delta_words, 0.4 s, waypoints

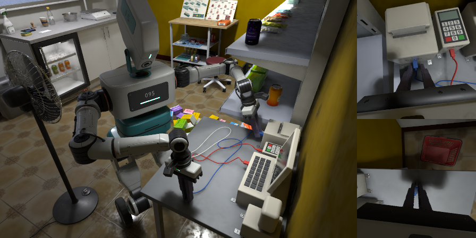R 25 725 540, 13 99 -10, -78 16 60, 12. L 389 704 896, 36 91 -20, -49 0 -87, 28. Base. Camera 745, -1 56 83, 100 2 0

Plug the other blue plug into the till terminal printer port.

R right 7 up 33 away 9 tipnear 1 ccw 5 tipright 3 close 12 L left 32 up 32 near 2 tipnear 1 cw 3 tipleft 1 B500500500
